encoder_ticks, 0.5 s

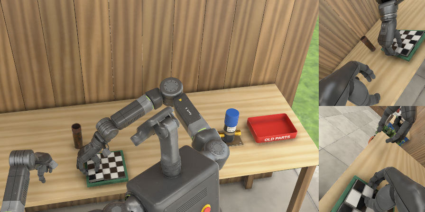R joints 114 15 -105 102 87 -49 31, 446 81 36, -8 -9 -99, 49 86 -12, 24, tips 15 26 124, 23 65 126, 6 65 125, -10 43 56, -22 42 51. L joints 95 70 -71 110 100 -68 -10, 479 261 113, 0 0 -100, -64 77 0, 37, tips 15 -20 125, 23 -73 125, 7 -72 125, -10 -40 66, -21 -39 59. Torso joints 180. Base. Camera -626 689 1420, 56 -51 -65, -66 -75 2
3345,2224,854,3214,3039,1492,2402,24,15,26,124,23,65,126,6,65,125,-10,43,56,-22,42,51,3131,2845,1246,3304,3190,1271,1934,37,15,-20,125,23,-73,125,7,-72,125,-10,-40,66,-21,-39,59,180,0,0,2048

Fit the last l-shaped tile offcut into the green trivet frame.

3345,2223,854,3214,3039,1492,2402,31,14,22,125,24,69,126,6,70,125,-10,43,56,-22,42,50,3130,2846,1246,3303,3191,1271,1933,37,15,-20,125,23,-72,125,7,-72,125,-10,-40,66,-21,-39,59,180,0,0,2048
